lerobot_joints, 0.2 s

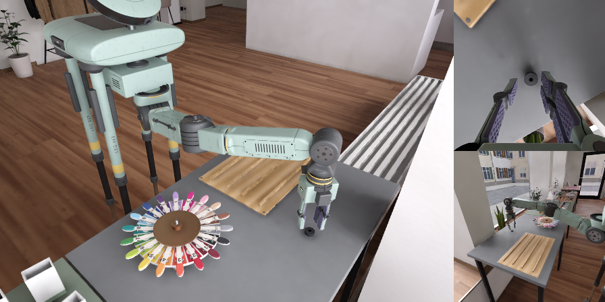R joints 16 104 -92 40 -79 99 -122, 906 54 47, -1 0 -100, 54 84 0, 39. Torso joints 551. Base. Camera 1204 -535 690, -61 57 -55, 68 73 -1
{"j1.pos": 16.2, "j2.pos": 104.0, "j3.pos": -92.3, "j4.pos": 40.5, "j5.pos": -79.0, "j6.pos": 99.5, "j7.pos": -122.2, "grip.pos": 33, "t1.pos": 550.9, "forward.pos": 0.0, "left.pos": 0.0, "turn_left.pos": 0.0}

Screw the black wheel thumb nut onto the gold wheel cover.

{"j1.pos": 15.5, "j2.pos": 103.4, "j3.pos": -92.6, "j4.pos": 39.7, "j5.pos": -79.5, "j6.pos": 98.6, "j7.pos": -122.4, "grip.pos": 33, "t1.pos": 550.9, "forward.pos": -0.1, "left.pos": 0.0, "turn_left.pos": 0.0}
